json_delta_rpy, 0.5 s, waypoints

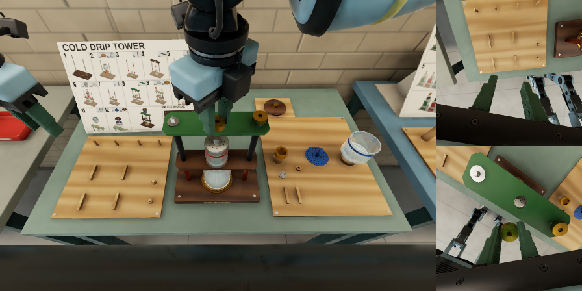R 401 2 323, 0 0 -100, 73 -69 0, 26. L 416 321 295, 1 0 -100, -33 -94 -1, 39. Base. Head 0 55. Camera 177 0 572, 57 0 -82, 0 -100 0

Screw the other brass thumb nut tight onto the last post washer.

{"right": {"position": {"x": 36.9, "y": 85.5, "z": 14.0}, "rotation": {"roll": -0.1, "pitch": 0.0, "yaw": 7.3}, "grip": 0.00}, "left": {"position": {"x": 0.1, "y": -0.2, "z": 0.5}, "rotation": {"roll": -0.1, "pitch": -0.1, "yaw": 0.0}}, "base": {"forward": 0.2, "left": -0.1, "turn_left": 0.0}}
